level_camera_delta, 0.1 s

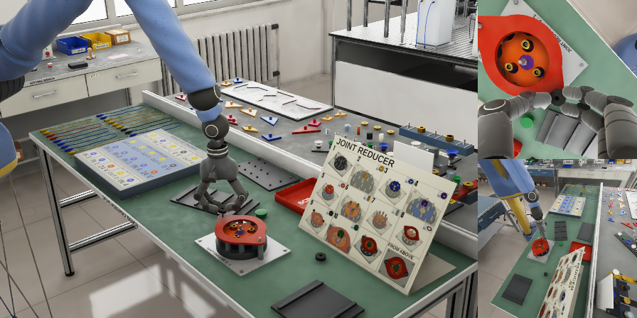R -94 815 1442, 0 100 -1, -97 1 26, 16, tips 0 -22 159, 15 17 160, -15 17 160. Base. Camera 905, -2 41 91, 100 6 0

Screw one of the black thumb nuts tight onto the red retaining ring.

R500500500500450500485t500506497i500496499m500496499 B500500500
